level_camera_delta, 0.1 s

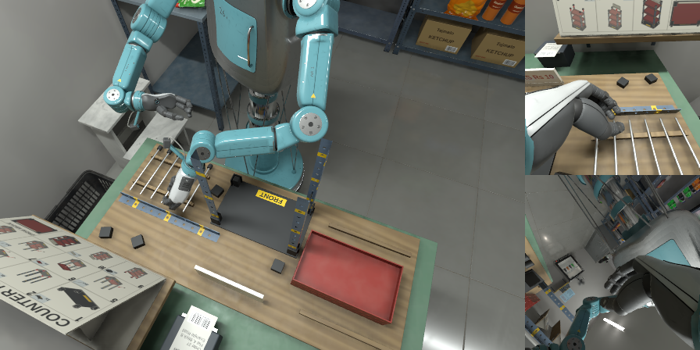R -254 764 671, 76 -8 -64, 65 15 75, 16, tips 16 31 124, 24 62 125, 7 62 125. L -289 853 438, -55 80 27, 9 -26 96, 16, tips 15 -31 124, 24 -62 125, 6 -62 125. Base. Camera 1785, -1 86 51, 100 1 0

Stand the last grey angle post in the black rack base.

R500500500500500500501t500500500i500499500m500500500 L494500494491507490501t500500500i500500500m500499499 B500500500
